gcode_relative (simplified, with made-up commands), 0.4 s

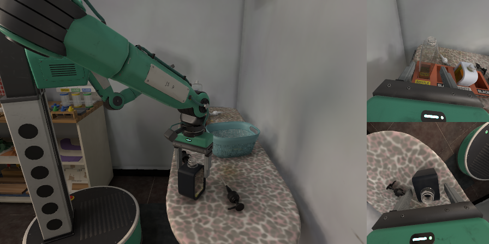R 379 -551 805, 0 0 -100, -58 81 0, 85. L 736 281 876, 82 -39 -42, -43 -90 0, 67. Base. Camera 129 -1063 1170, 37 86 -35, 92 -40 -1

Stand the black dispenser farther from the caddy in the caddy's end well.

T1 G91 G1 X0.2 Y0.0 Z-14.7 A0.1 B0.2 C-0.1 S84.9
